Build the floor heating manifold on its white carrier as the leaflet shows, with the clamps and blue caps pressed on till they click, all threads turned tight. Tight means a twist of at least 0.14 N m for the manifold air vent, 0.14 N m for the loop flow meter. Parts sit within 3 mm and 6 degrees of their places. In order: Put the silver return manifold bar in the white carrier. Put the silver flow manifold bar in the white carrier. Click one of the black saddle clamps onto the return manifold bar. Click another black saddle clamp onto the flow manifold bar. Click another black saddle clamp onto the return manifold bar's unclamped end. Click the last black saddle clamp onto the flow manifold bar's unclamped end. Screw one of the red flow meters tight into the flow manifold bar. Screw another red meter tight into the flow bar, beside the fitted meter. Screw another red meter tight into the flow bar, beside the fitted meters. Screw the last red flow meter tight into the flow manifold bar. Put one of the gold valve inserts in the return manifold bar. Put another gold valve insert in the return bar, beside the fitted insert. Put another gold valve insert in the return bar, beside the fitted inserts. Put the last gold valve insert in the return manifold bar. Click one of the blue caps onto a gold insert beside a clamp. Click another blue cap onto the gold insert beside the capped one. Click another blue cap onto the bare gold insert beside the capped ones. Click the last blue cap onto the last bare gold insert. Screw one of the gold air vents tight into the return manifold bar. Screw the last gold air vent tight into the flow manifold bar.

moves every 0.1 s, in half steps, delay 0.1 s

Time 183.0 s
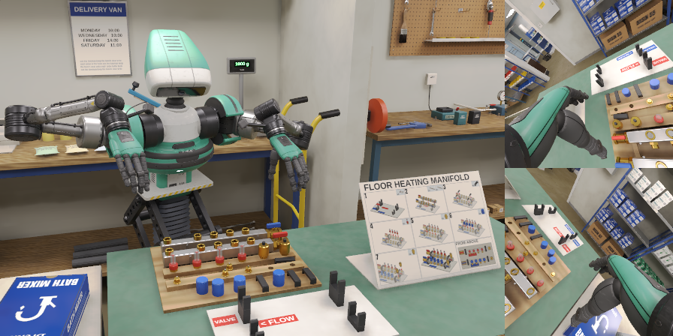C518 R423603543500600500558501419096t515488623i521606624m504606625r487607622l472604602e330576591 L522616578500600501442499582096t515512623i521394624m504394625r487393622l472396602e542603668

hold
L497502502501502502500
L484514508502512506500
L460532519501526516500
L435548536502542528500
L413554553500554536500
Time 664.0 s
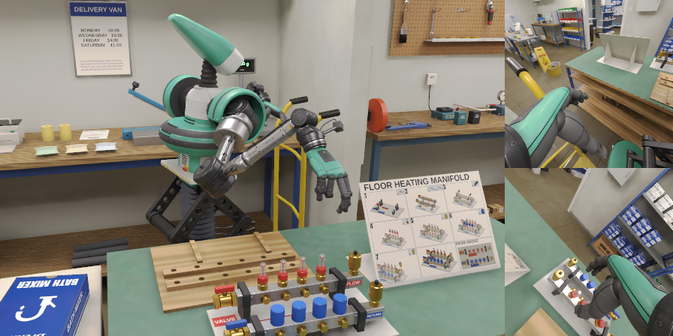C518 R549609526499600499554499416070t515504624i524589625m506589625r490540566l479539559e472611573 L521614729487584448404503529096t515512623i521394624m504394625r487393622l472396602e439618794

hold
hold
hold
hold
hold
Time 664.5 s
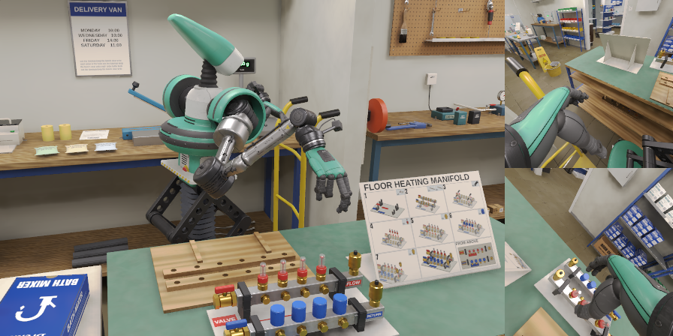C518 R549609526500600499554500416070t515504624i524589625m506589625r490540566l479539559e472611573 L521614729487584448404503529096t515512623i521394624m504394625r487393622l472396602e439618794

hold
hold
hold
hold
hold
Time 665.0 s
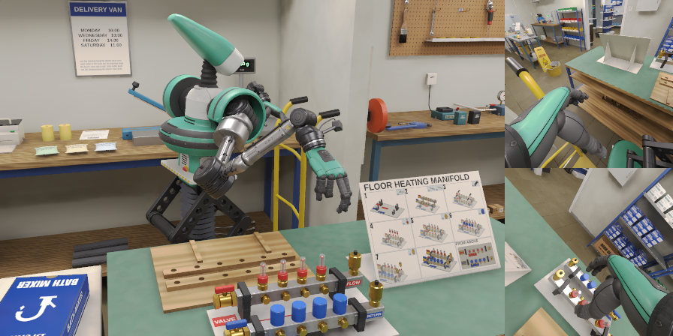C518 R549609526500600499554500416070t515504624i524589625m506589625r490540566l479539559e472611573 L521614729487584448404503529096t515512623i521394624m504394625r487393622l472396602e439618794

done
